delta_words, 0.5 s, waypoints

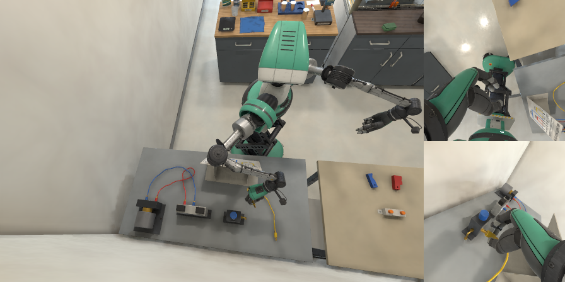R 100 1155 159, -12 96 -23, -97 -17 -18, 10, tips 15 35 124, 24 59 125, 7 60 125, -11 43 56, -22 42 51. L 676 1008 497, -91 41 -11, -38 -90 -20, 29, tips 15 -25 125, 24 -69 126, 7 -69 126, -10 -40 66, -21 -39 59. Base. Camera 1355, -10 90 42, 99 11 0

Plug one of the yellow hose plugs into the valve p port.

R left 122 down 43 away 29 tipaway 4 cw 12 tipright 4 close 10t503523491i498490496m499489495r500500500l501499501 L right 0 close 1t500500500i500500500r500500500l500500500 B500500500
